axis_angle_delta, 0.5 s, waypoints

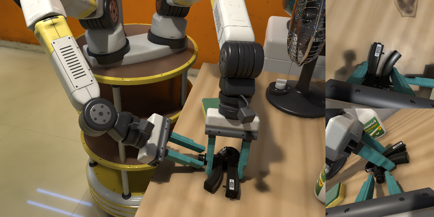R 734 -134 25, 39 80 -46, 72 -58 -38, 30. L 798 -101 21, 20 -16 -97, -61 -79 0, 60. Camera 1170 -463 551, -72 38 -58, 46 89 1

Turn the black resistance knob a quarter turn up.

right position: 0.0 0.0 0.0; rotation: 0.13 0.15 0.98 0.5; gripper: 0.0
left position: 0.0 0.0 0.0; rotation: 0.14 -0.99 0.07 0.1; gripper: 5.0
